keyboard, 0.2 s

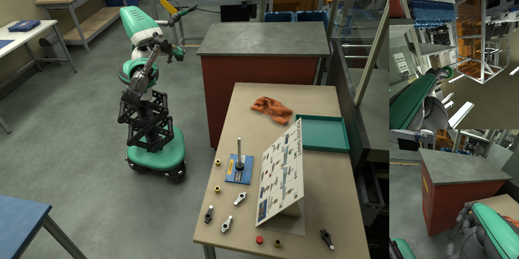R -208 772 1522, -18 94 28, 85 1 53, 29, tips 16 17 107, 16 78 108, 6 43 74, -10 40 66, -22 39 60. L -152 680 2370, 21 -79 58, -95 -31 -8, 96, tips 15 36 106, 22 -130 107, 4 -130 108, -13 -131 105, -30 -124 84. Base. Camera 1922, -8 66 75, 99 12 0

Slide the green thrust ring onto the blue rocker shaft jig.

B 1 -18 0.0
